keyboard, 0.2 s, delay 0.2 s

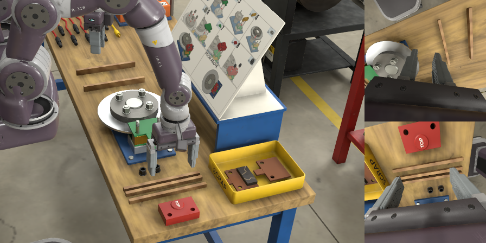R 28 965 1136, 0 100 1, -93 0 -36, 94. L -198 880 1553, 0 100 0, 16 0 99, 31. Base. Camera 1070, 3 59 81, 100 -6 0

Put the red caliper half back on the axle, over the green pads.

R> d7 f6 s21 L> s1
